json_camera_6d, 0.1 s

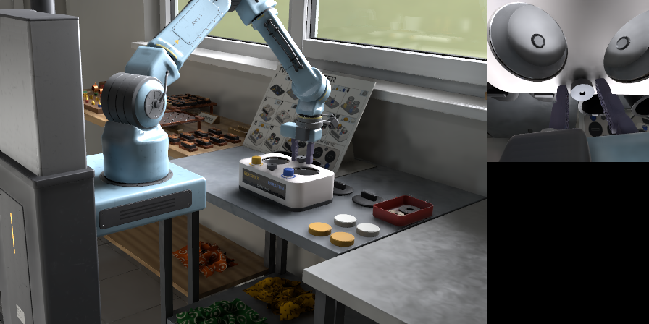R 170 -8 1617, -2 95 30, -80 -20 57, 34. Base. Camera 556, 2 -96 -29
{"arm": {"position": [0.170, -0.008, 1.617], "rotation": [-0.603, 0.231, -0.763, -0.797, -0.195, 0.571], "gripper": 0.034}, "base": [0.000, 0.000, 0.000]}

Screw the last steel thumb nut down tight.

{"arm": {"position": [0.173, -0.010, 1.624], "rotation": [-0.133, 0.297, -0.946, -0.991, -0.061, 0.120], "gripper": 0.034}, "base": [0.000, 0.000, 0.000]}
